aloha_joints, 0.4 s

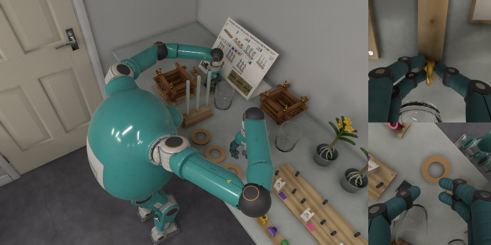R joints 95 102 -68 134 112 -89 -80, 305 -313 206, -1 -1 -100, -70 71 0, 25, tips 0 -22 146, 12 21 147, -12 20 146. L joints 76 47 -60 75 -102 90 41, 555 216 23, -1 1 -100, 100 0 -1, 9, tips 0 16 145, 12 -14 146, -12 -7 147. Torso joints 475. Base. Camera -232 -705 1178, 34 53 -78, 85 -53 1
[1.322, 0.823, -1.045, 1.305, -1.780, 1.570, 0.715, 0.07, 0.000, 0.016, 0.145, 0.012, -0.014, 0.146, -0.012, -0.007, 0.147, 1.658, 1.780, -1.191, 2.337, 1.948, -1.561, -1.401, 0.20, 0.000, -0.022, 0.146, 0.012, 0.021, 0.147, -0.012, 0.020, 0.146, 0.475, 0.000, 0.000, 0.000]

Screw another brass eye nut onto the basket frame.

[1.334, 0.830, -1.040, 1.314, -1.773, 1.584, 0.722, 0.00, 0.000, 0.011, 0.144, 0.012, -0.009, 0.145, -0.012, -0.004, 0.145, 1.659, 1.782, -1.191, 2.338, 1.949, -1.561, -1.401, 0.20, 0.000, -0.021, 0.146, 0.012, 0.021, 0.147, -0.012, 0.021, 0.146, 0.475, 0.000, 0.000, 0.000]
